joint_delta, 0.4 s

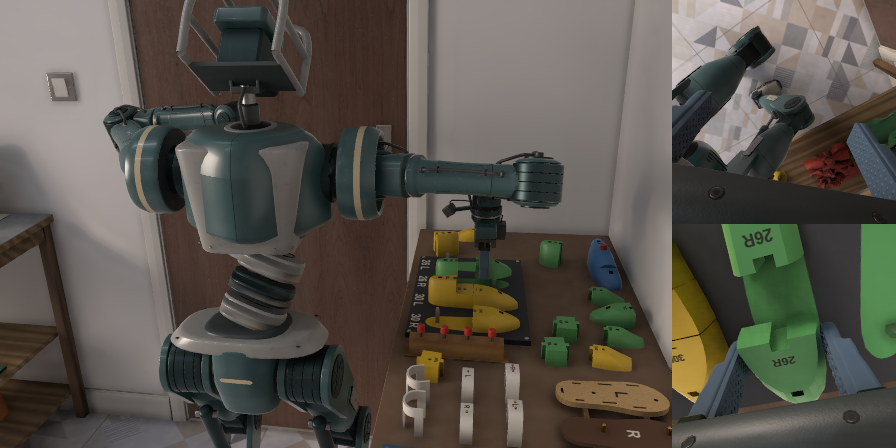R joints 79 107 -98 126 -98 74 110, 257 -453 57, 0 0 -100, 100 -1 0, 57. L joints 96 41 -78 142 105 -96 147, 250 120 202, 0 -1 -100, 70 -71 1, 110. Torso joints 346. Base. Camera -1173 -423 716, 91 20 -36, 20 -98 -4

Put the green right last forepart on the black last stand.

R486479484493478477520490 B500500500
